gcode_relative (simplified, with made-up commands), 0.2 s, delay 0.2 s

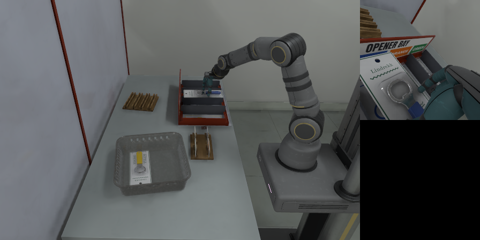R 374 -395 108, 15 5 -99, 30 -95 0, 35, tips 13 7 105, 13 71 106, 5 38 53. Base. Camera 485 791 731, 1 -83 -55, -100 -1 0

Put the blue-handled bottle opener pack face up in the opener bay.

G91 G1 X-0.1 Y-0.1 Z-0.7 A0.0 B0.0 C0.0 S20.0
